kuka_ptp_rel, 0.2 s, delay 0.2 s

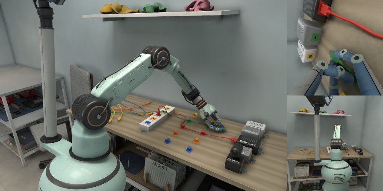R joints 15 50 80 114 -47 132, 547 -340 23, 3 -73 -68, 12 68 -73, 21, tips 0 28 100, 11 -1 145, -17 4 148. Torso joints 228. Base. Camera -478 -604 622, 73 57 -37, 60 -80 -3

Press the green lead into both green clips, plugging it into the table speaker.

PTP_REL {A1 2.42, A2 -0.16, A3 -0.26, A4 -0.85, A5 3.19, A6 -0.03}
GRIP(5.2)
SET_thumb({thumb_x 0.0, thumb_y 1.3, thumb_z -2.0})
